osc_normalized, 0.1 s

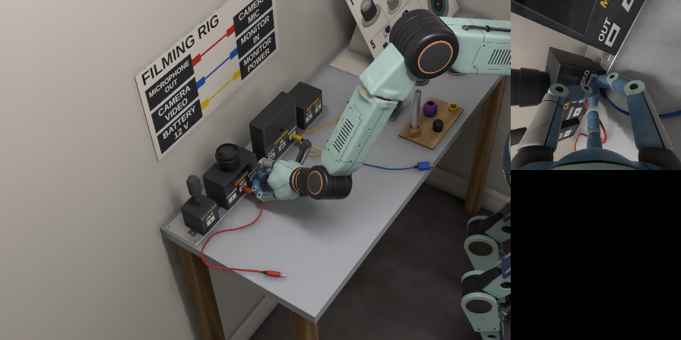R 623 189 45, 73 -42 -54, -45 30 -84, 6, tips 0 -2 138, 14 1 143, -16 3 145. Base. Camera 233 1287 1309, 24 -64 -73, -96 -25 -9

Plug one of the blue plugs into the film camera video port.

[0.000, 0.000, 0.000, 0.000, 0.000, 0.000, 0.73, 0.000, 0.000, 0.000, 0.000, 0.000, 0.000, 0.000, 0.000, 0.000, 0.000, 0.000, 0.000]
